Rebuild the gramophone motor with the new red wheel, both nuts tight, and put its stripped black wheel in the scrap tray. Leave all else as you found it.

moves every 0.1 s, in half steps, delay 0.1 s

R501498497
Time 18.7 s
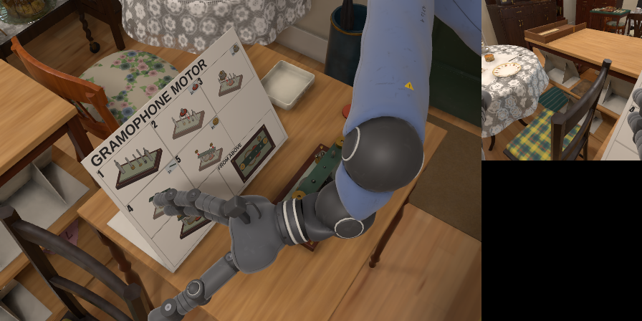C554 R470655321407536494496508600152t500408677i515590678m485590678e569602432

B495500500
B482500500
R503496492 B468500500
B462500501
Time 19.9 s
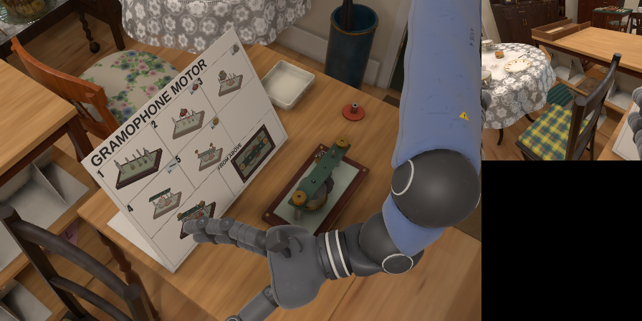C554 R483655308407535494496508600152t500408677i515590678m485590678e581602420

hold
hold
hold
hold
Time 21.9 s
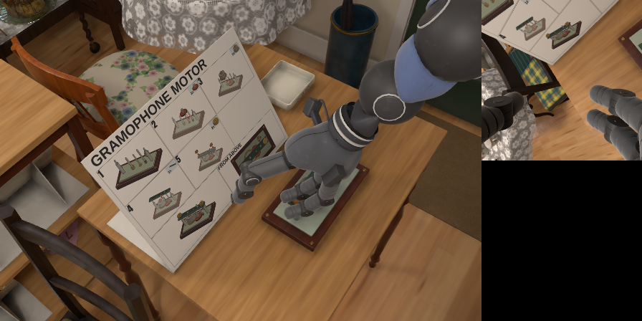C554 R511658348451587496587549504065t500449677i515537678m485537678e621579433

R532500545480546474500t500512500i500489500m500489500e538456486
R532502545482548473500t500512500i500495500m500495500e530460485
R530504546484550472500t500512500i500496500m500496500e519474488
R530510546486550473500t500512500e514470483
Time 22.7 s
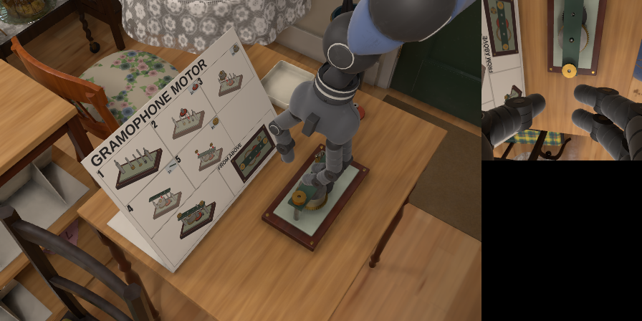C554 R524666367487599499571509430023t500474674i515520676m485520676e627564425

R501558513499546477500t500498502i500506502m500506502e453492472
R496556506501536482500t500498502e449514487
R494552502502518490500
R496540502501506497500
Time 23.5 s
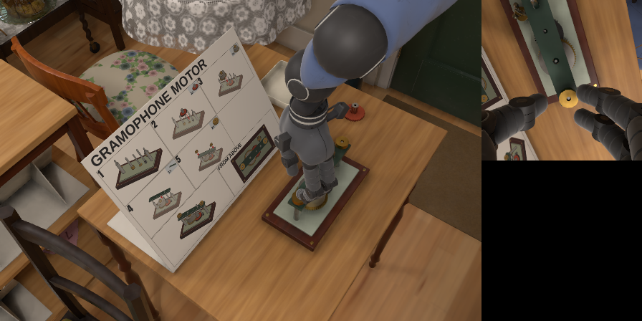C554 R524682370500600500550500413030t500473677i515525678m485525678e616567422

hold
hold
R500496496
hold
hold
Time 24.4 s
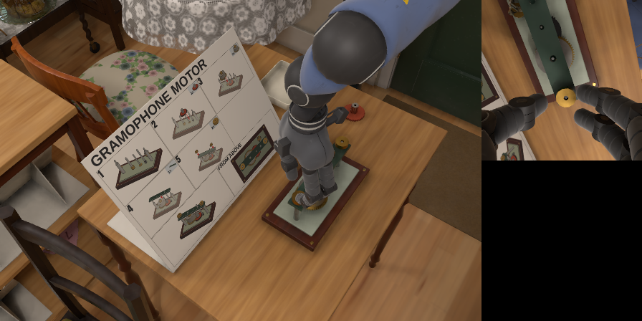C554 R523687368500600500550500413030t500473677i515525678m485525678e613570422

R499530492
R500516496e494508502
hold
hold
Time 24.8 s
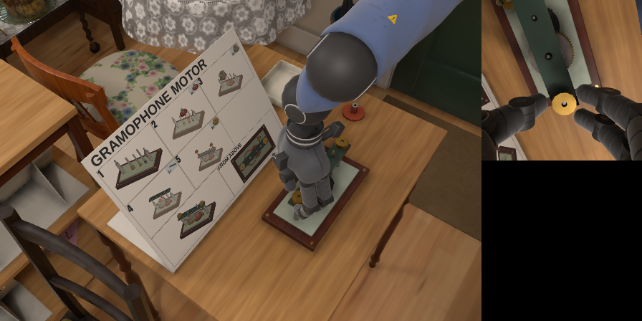C554 R523691368500600500550500413030t500473677i515525678m485525678e611571423

hold
Rt500504500i500496500m500496500
Rt500505500i500495500m500495500
R501498497t500505500i500495500m500495500
Rt500505500i500495500m500495500
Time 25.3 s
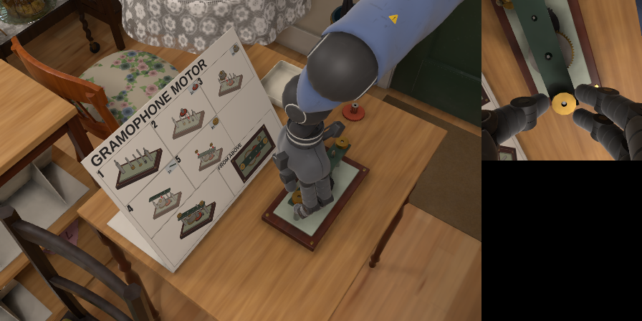C554 R523691368500600500550500413023t500476677i515522678m485522678e611571423

Rt500505500i500495500m500495500
Rt500500499i500498500m500494500
Rt500505498i500496498m500497498
Rt500512495i500491496m500492496
Rt500519492i500486494m500487494
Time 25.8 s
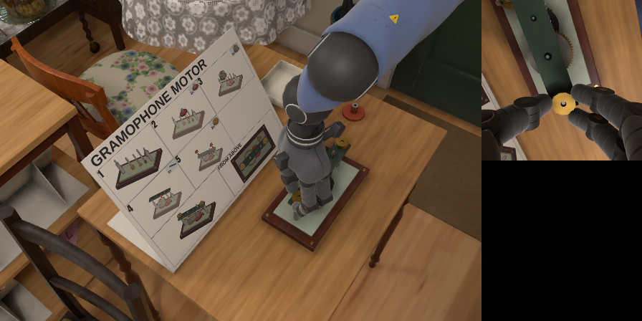C554 R523691368500600500550500413017t500479676i515519678m485518678e611571423

Rt500520492i500486495m500486495
R501496497500494500500i500486495
R500496496500462500500t500518493
R500496496502430499500
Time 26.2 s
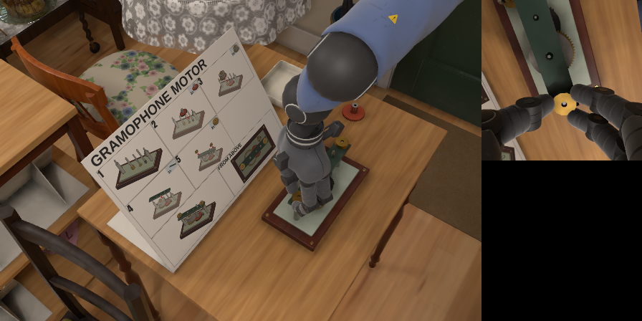C554 R523691368500600500561500421015t500480676i515519678m485517678e611571423

R500496496500416500500e500480485
R500496496500412500500
R500496496500412500500
R500496496500412500500e503482486
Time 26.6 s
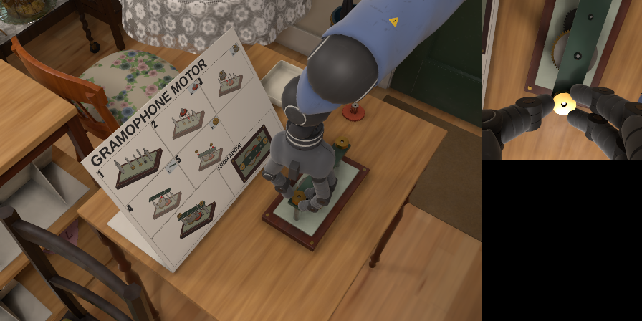C554 R523691367500600500597500475015t500480676i515519678m485517678e611566419

R501496497500412500500
R503496497500418500500
R501496497500450500500e503490492
R501498497500484500500
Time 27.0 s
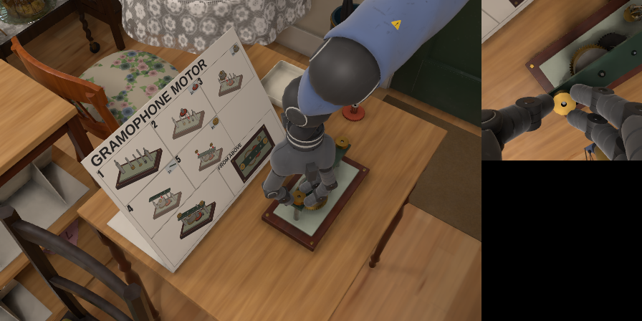C554 R523691367500600500595500530015t500480676i515519678m485517678e612562416

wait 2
Rt500509497i500493498m500494498
Rt500501500i500499500m500499500
Rt500499500i500501500m500501500
Rt500498500i500503500m500503500
R499498498t500497500i500504500m500504500
Rt500495500i500506500m500507500
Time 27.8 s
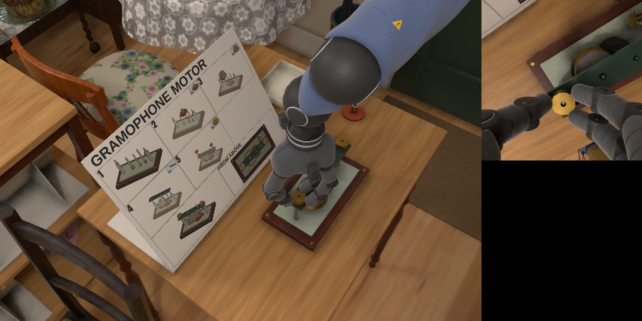C554 R523691367500600500595500531020t500477677i515521678m485519678e612562416

Rt500495500m500507500
Rt500497500m500505500
Rm500502500
hold
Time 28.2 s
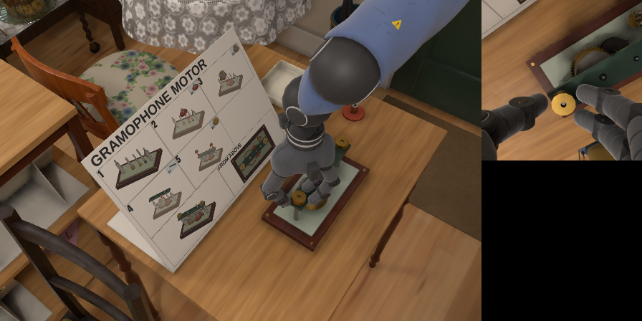C554 R523691367500600500595500531031t500472677i515526678m485526678e612562416

R501498497500520500500
R501498497500556500500
R499498498500580500500e496520517
R499498498500588500500
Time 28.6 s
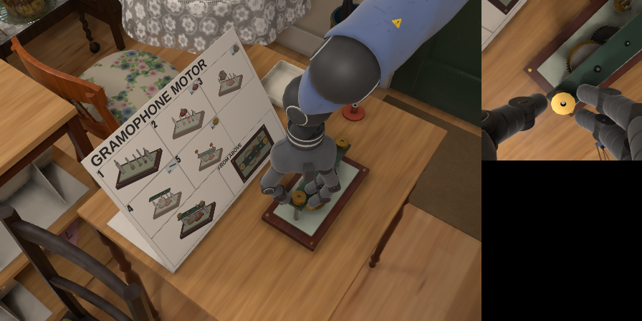C554 R523691367500600500600500494031t500472677i515526678m485526678e612565418

R507496495503568501500
R517498495502532499500
R516498487
R509498475
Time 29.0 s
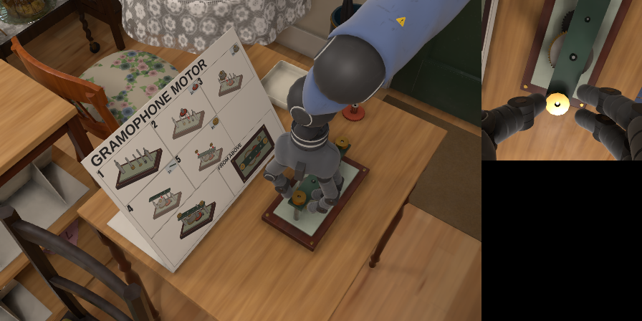C554 R525691366500600500593500463035t500468678i515526678m485526678e613567420

R507498466500498500500t500505499
R514500466t500507498e495496493
R524500475t500508498
R535498485t500509498
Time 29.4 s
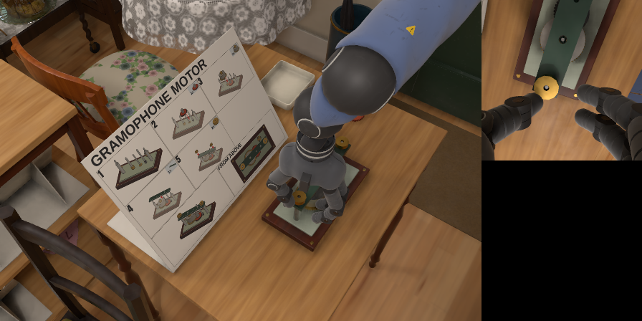C554 R527691360499600500593501464036t500467678i515526678m485526678e612566419

R538498501t500510497
R535500515t500509497
R524500527t500505498
R514498529t500501500
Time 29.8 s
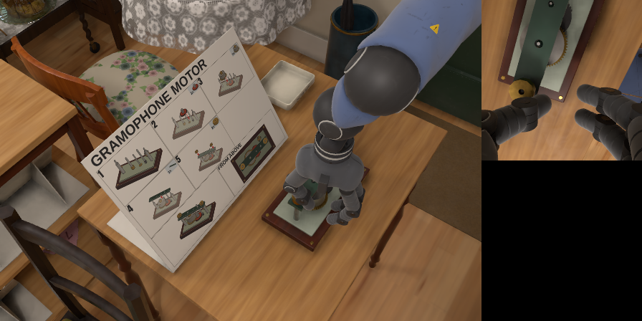C554 R534691362500600500593500464026t500478674i515526678m485526678e618566422

R505496526t500499501
R496496526t500496502
R486498523t500495502
R475498517t500494502e492502497
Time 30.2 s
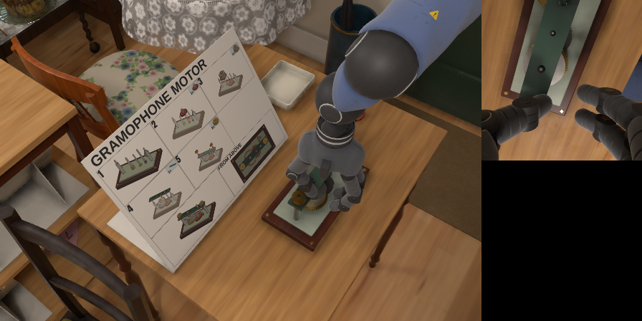C554 R534691369500600500593500464026t500478675i515526678m485526678e620567424

R470498506t500493502
R466498491t500492502
R469498478t500492502
R477500466
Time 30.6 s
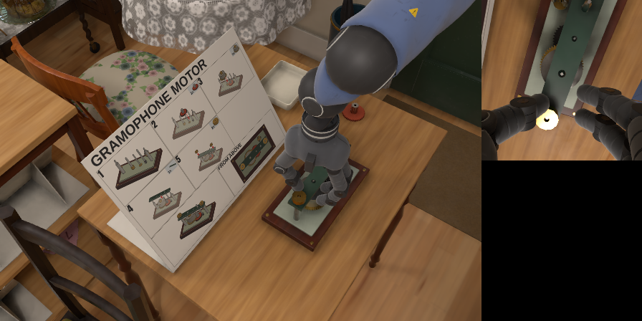C554 R527691369500600500593500463034t500470677i515526678m485526678e616567422

R488500462
R497498462t500502499
R509498466t500504499
R520498470t500506499
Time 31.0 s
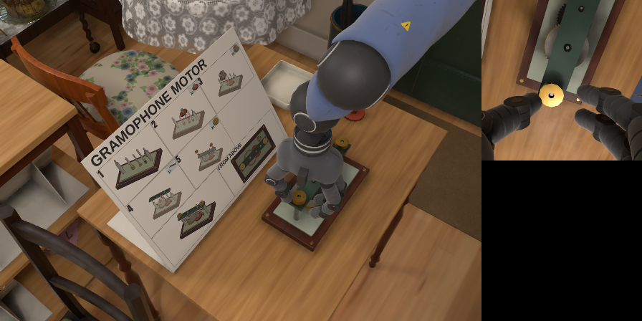C554 R526691362500600501593500464039t500465678i515526678m485526678e612566419

R528498479t500508498e510496502
R535500491t500510498
R537500506t500512497
R533498521t500511497
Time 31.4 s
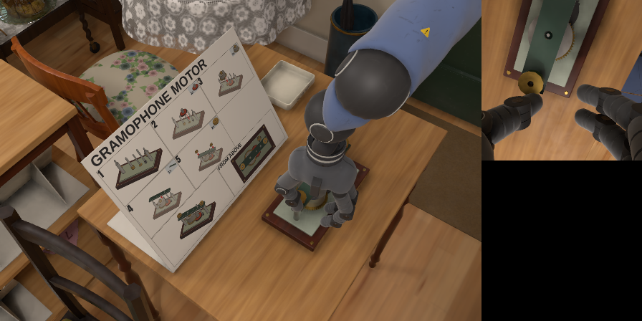C554 R532691359499600500594501466032t500472677i515526678m485526678e615566420

R523498534t500507498
R512498532t500501500
R500498526t500498501
R491498524t500495502
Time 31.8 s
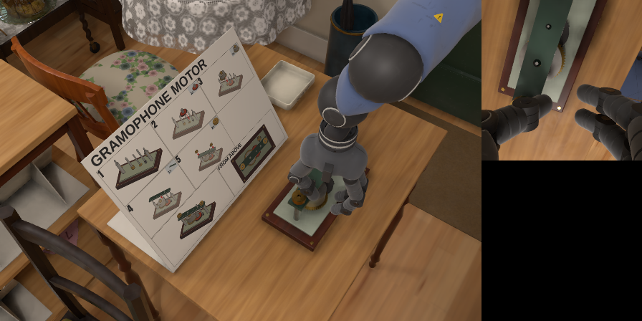C554 R535691367500600500593500464026t500478675i515526678m485526678e621567424

R480498519
R472498512t500496501e486500493
R467498499t500494501
R467498484t500493502
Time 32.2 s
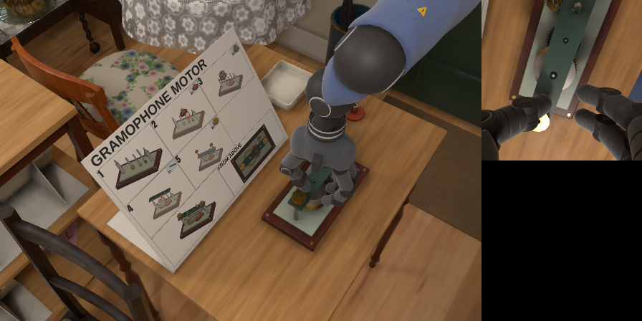C554 R530691371500600500593500463027t500476675i515526678m485526678e618566423

R473498472t500493502
R480498463t500497501
R492498462t500501500
R504498463t500503499
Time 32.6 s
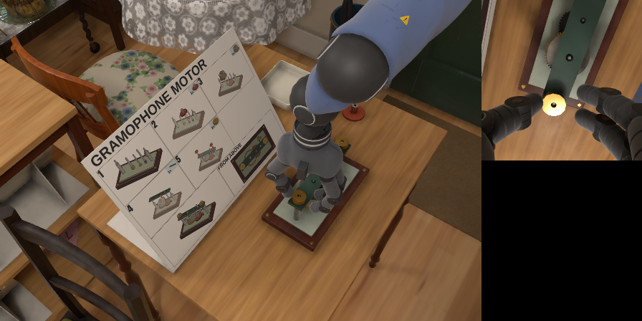C554 R525690365500600500593500463037t500467678i515526678m485526678e612566420

R514498468t500505499
R525500472t500507498
R532500484t500509498
R537498499t500511498e524498511
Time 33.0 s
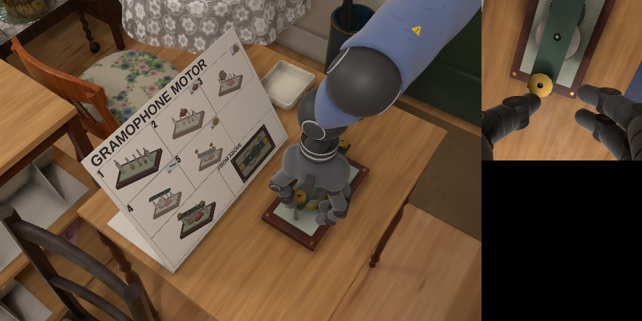C554 R529690359499600500594501465038t500466678i515526678m485526678e613566420

R535498515t500511498
R529500527t500508498
R517498534
R506498530t500499500
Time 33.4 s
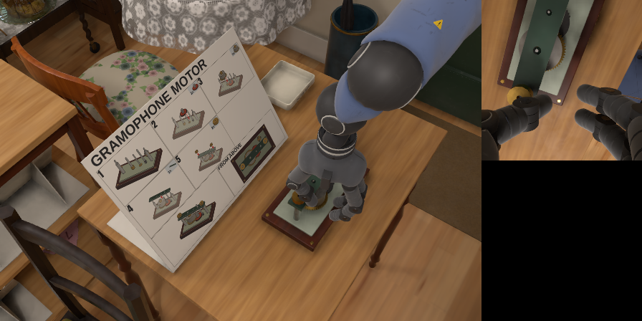C554 R535691364500600500593500464026t500478675i515526678m485526678e620566423

R495498524t500496501
R485498522t500495501
R477496517t500495501
R468498507t500494502
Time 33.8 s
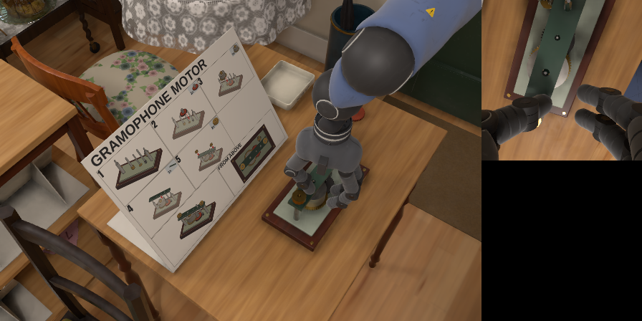C554 R533690370500600500593500464026t500477675i515526678m485526678e620567424

R466498493t500493502e474500485
R469498478t500492502e471498482
R477498466t500494502e472500486
R486500462
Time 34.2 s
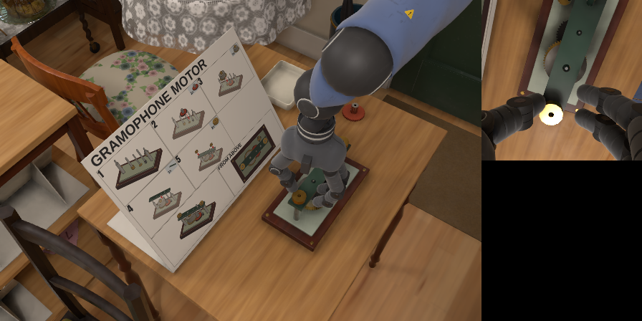C554 R526690368500600500593500463036t500468678i515526678m485526678e614566421

R498500464
R509498466t500504499
R520498470t500505499
R529498477t500507498
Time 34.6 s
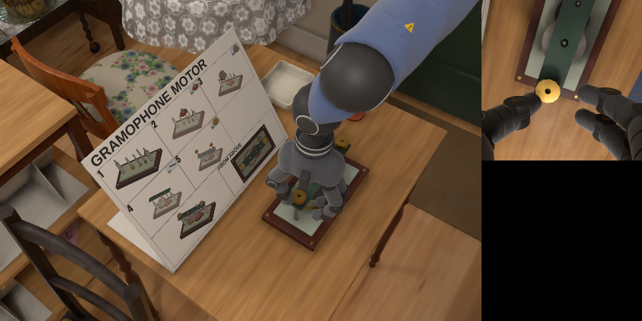C554 R527690361500600500593500464039t500465678i515526678m485526678e612566419

R535498491t500510498
R536498508t500512497
R531498522t500510498
R523500534t500506498e529500516
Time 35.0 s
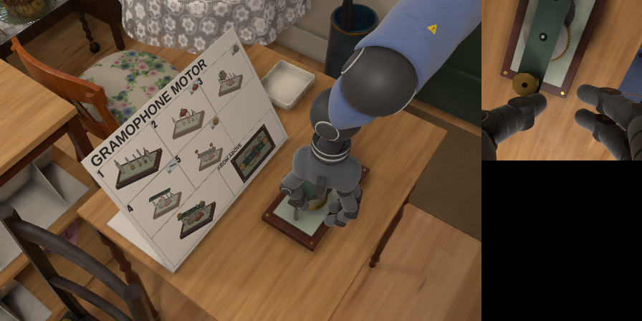C554 R533690361500600500594500465027t500477675i515526678m485526678e617566422

R512500532
R501498528t500498500
R491496524t500496501
R480496519t500495501
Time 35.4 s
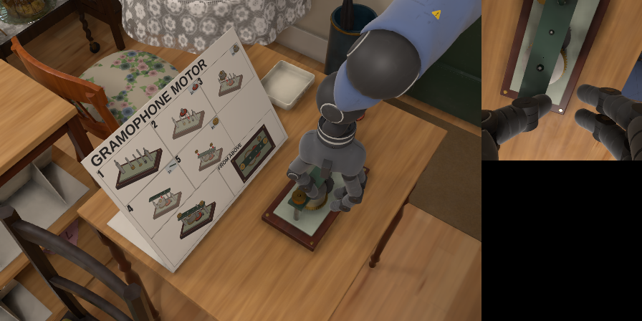C554 R534690368500600500593500464027t500477675i515526678m485526678e621566424

R472498512t500495502
R469498498t500493502
R468498486t500493502
R473500472t500493502
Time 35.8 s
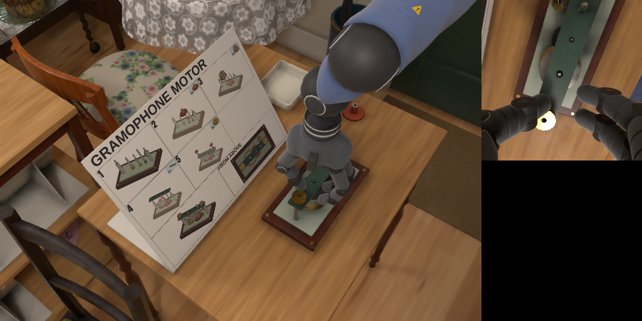C554 R528690370500600500593500463031t500472676i515526678m485526678e617567423

R476502473t500496501
R477502488t500500501e480502489
R482502499t500502500
Rt500504499
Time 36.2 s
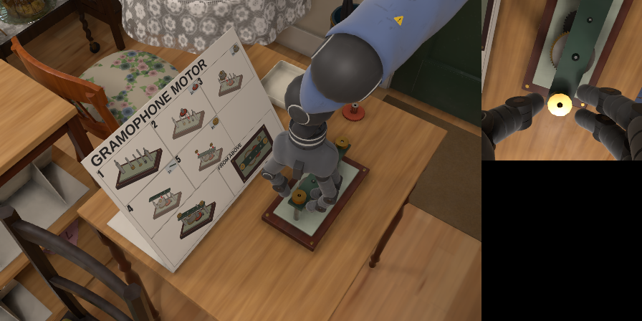C554 R523691367500600500593500464035t500469678i515526678m485526678e612567420

hold
hold
hold
hold
R499498498
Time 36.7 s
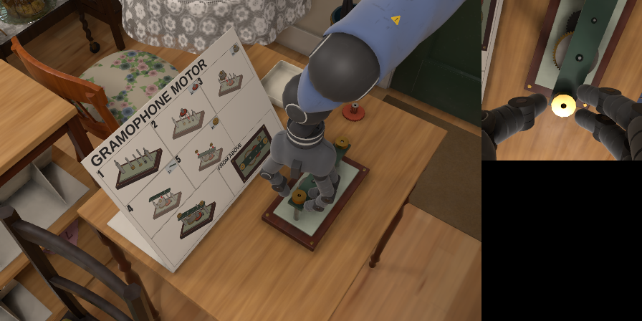C554 R523691367500600500593500464032t500472677i515526678m485526678e612567420

R500498500500506500500
R500498500500538500500
R501498497500572500500
R501498497500586500500e497520514
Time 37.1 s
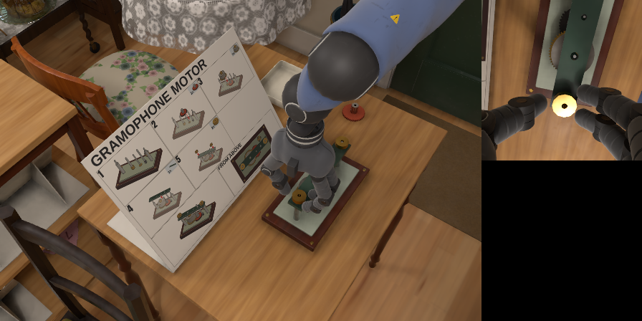C554 R523691368500600500579500439032t500472677i515526678m485526678e612570422

R499498498500580500500
R501498497502548499500
R501498497502516499500
hold
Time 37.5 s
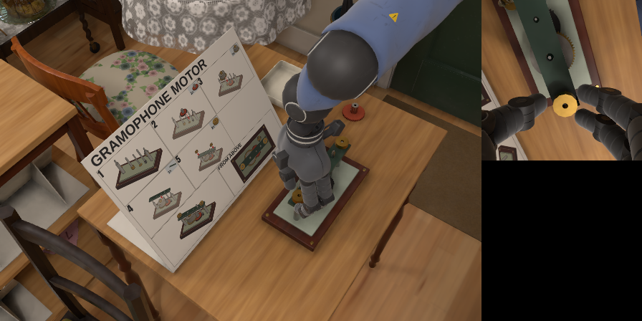C554 R523691368500600500550500413032t500472677i515526678m485526678e611572423

hold
Rt500504500i500496500m500496500
Rt500505500i500495500m500495500
Rt500505500i500495500
Rt500505500i500495500m500495500
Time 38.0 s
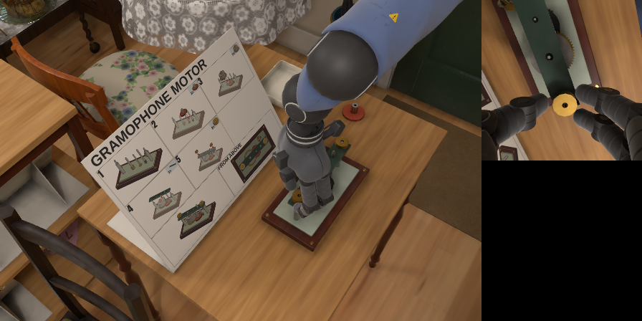C554 R523691368500600500550500413024t500476677i515523678m485523678e611572423

Rt500505500i500495500m500495500
Rt500505500i500499500m500495500
Rt500502499i500498499m500499499
Rt500505497i500495498m500496498
Rt500508496i500492497m500494497
Rt500506498i500494498m500495498
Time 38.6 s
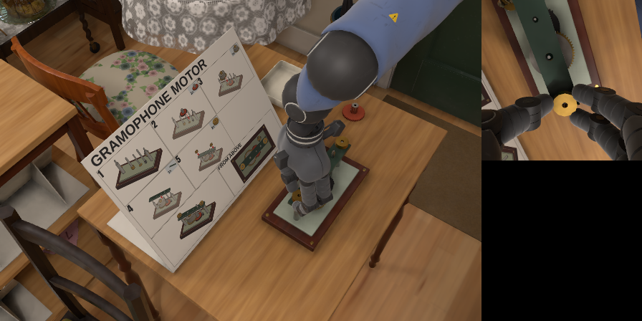C554 R523691368500600500550500413018t500480676i515520678m485520678e611572423

Rt500506498i500494498
hold
R499494498
hold
R500494496500494500500
R500494496500462500500t500507498i500493498m500494499
R498494496500430500500t500509497i500492498m500493498e504484489
R498494496500416500500
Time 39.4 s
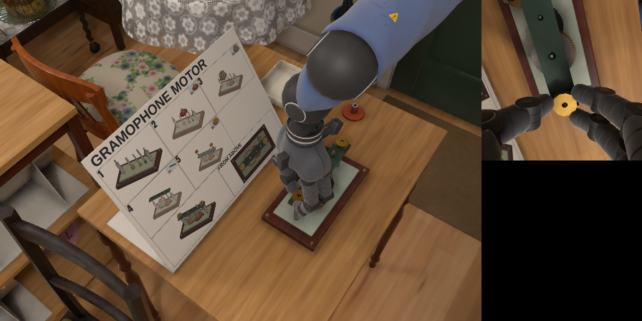C554 R523691368500600500567500425017t500480676i515520678m485519678e612570422

R500494496500412500500
R500494496500412500500e503480488
R500494496500412500500
R500494496500412500500e504480485
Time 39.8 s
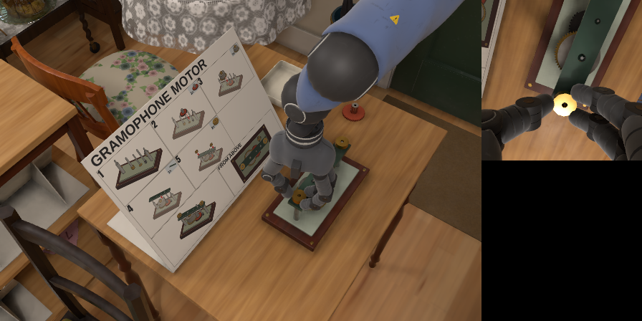C554 R523690367500600500599500484017t500480676i515519678m485519678e612565418

R501496497500420500500
R500498496500452500500
R501498497500484500500
hold
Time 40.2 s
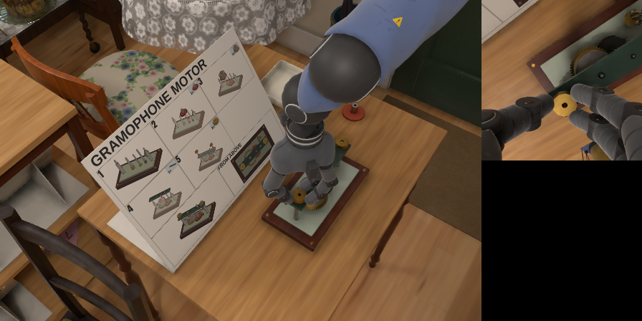C554 R523690367500600500595500530017t500480676i515519678m485519678e613563416

hold
R501490497500500500500
R501478497
R501464497500502500500
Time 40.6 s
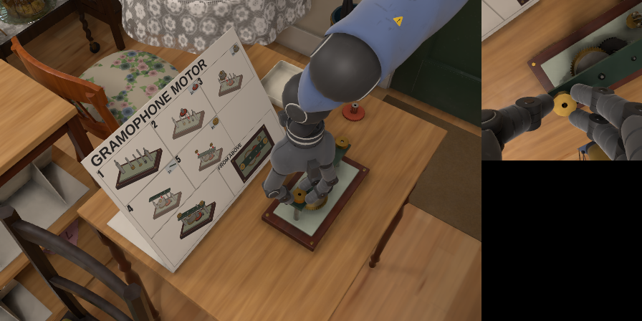C554 R523689367500600500595500531017t500480676i515519678m485519678e614562416

R506456493500506500500e518478490
R533460481500516500500
R564470471502528499500
R581484465502534499500
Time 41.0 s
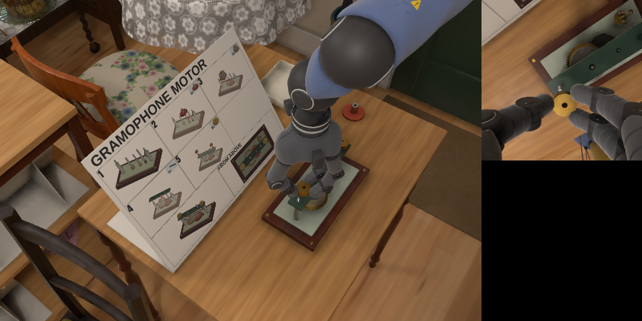C554 R528681365500600500598500522017t500480676i515519678m485519678e621557416

R587498460500536500500e544502522
R584518462499538498500e533510525
R575538466499538498500e516520528
R547566478499538498500e488538529
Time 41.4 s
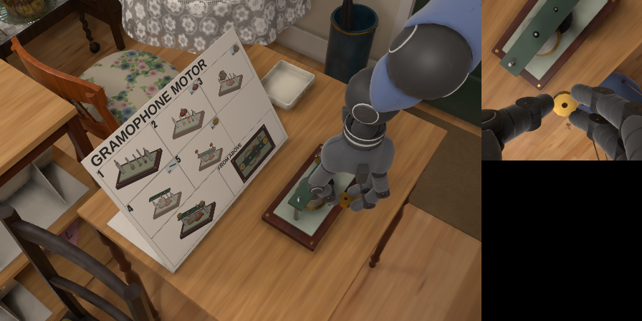C554 R547683357499600501600501494017t500480676i515519678m485519678e628559421

R519588488499536498500e462554529
R502596495499536498500e449562528
R501592497500534500500e453560527
R502576499500528500500e464554522
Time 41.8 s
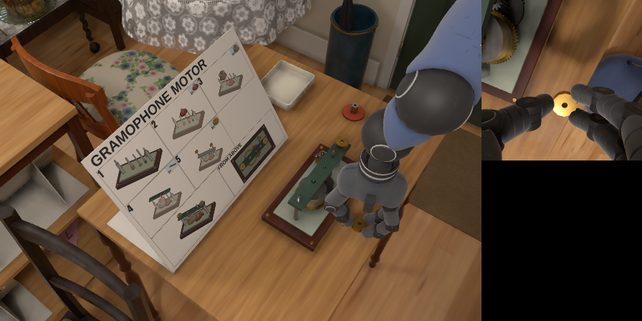C554 R551702355501600500594500466017t500480676i515519678m485519678e617571426

R502558499501520502500e472544516
R501538497e483530512
R500522496e491518508
R501508497500500500500
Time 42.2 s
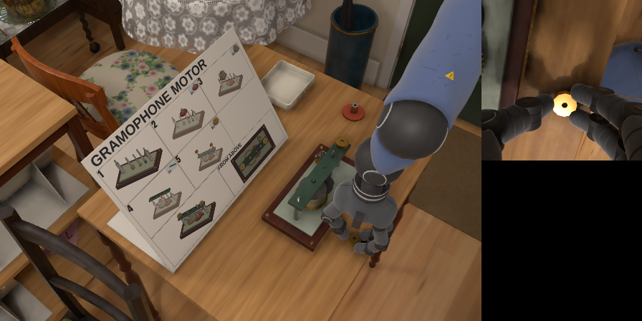C554 R551715355500600500589500455017t500480676i515519678m485519678e612577428

hold
hold
Rt500507497i500495498m500495498
Rt500502499i500498499m500498499
Rt500499500i500501500m500501500
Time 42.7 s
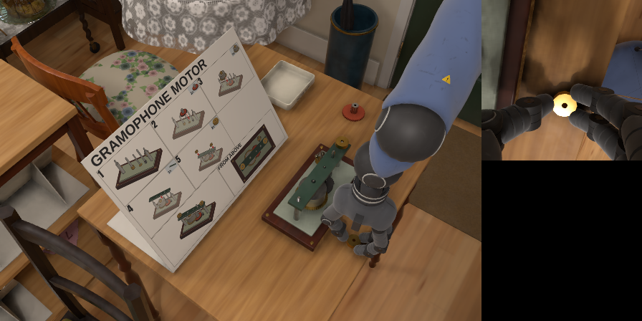C554 R551715355500600500589500455017t500480676i515519678m485519678e612577428

Rt500498500i500502500m500502500
Rt500497500i500503500m500503500
Rt500496500i500504500m500505500
Rt500494500i500506500m500506500
Rt500494500m500504500
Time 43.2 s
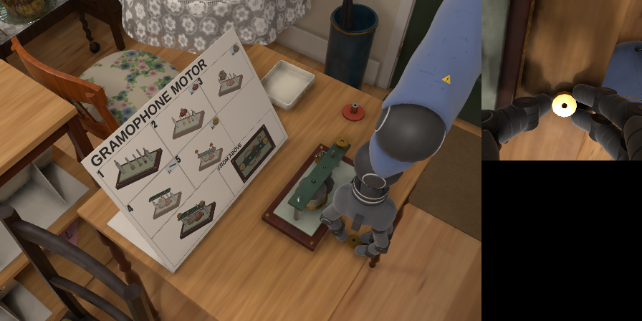C554 R551715355500600500589500455025t500476676i515523678m485523678e612578428

Ri500504500
Ri500502500
R498496496i500500499
R500476496t500504499i500496499m500497499
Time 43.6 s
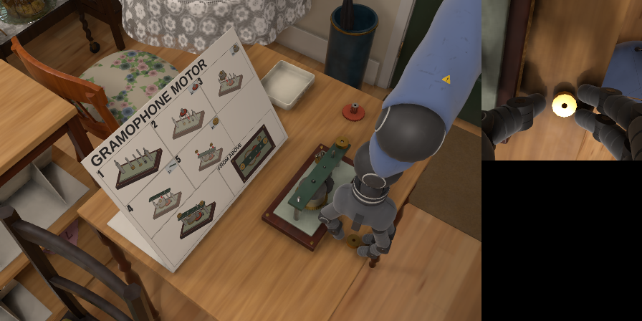C554 R551715355500600500589500455033t500471676i515527678m485526678e612577428

R501452497t500509498i500493499m500494499
R501430497500504500500t500513497i500490498m500491498e541460493
R501416497500510500500t500498501i500503501m500502501e547452488
R501404502500518500500e554452490
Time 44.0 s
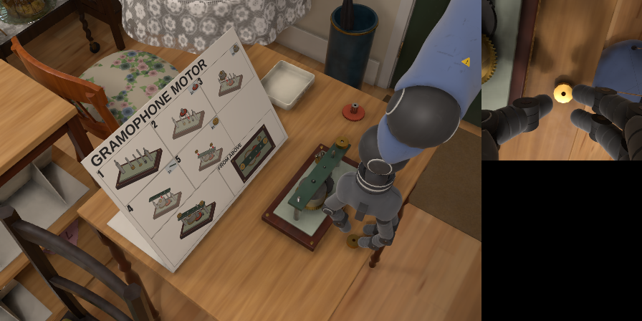C554 R551701355500600500587500451017t500480674i515519676m485520677e620569426

R499402509500524500500e558458493
R497418534499526498500e561470500
R492436562499528498500i500501500
R492464584502528499500
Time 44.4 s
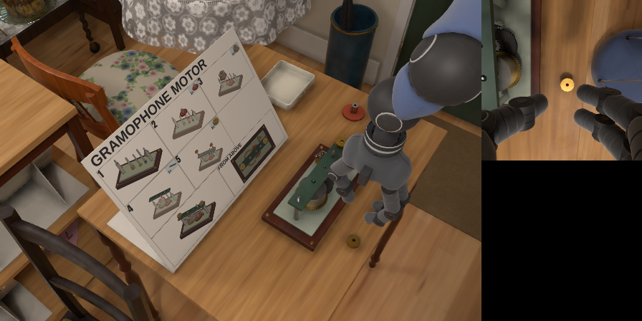C554 R551683363500600500576500435031t500473676i515526678m485526678e634561425

R493488595502526499500
R492500597502526499500
R491502595502526499500e537520525
R493502590502526499500e532516519
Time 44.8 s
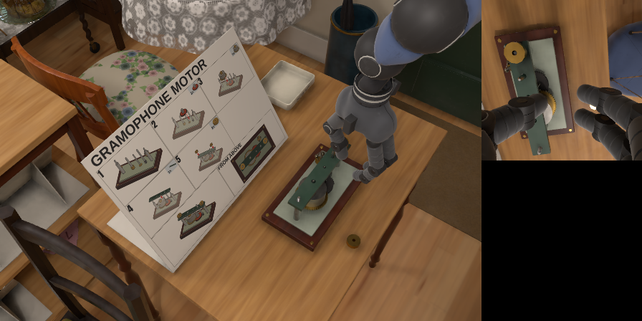C554 R549682385500600499561499421031t500473676i515526678m485526678e644565432

R493500581503522501500e525516518
R494500563503516501500e517514514
R497502543502510499500
R498500520
